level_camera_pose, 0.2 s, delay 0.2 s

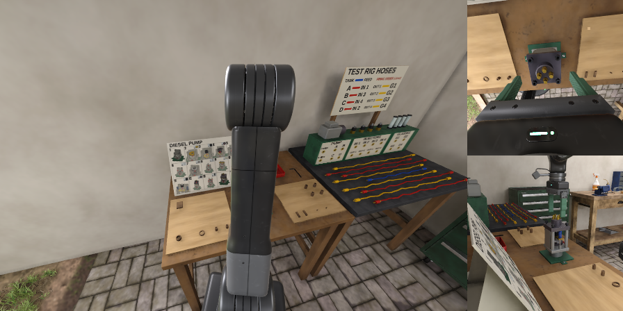R 121 497 562, 0 100 0, 97 0 24, 100. Base. Camera 700, 0 55 84, 100 0 0
R530624390500600500597500524100 B500500500

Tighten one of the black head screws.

R530622391500600500597500524100
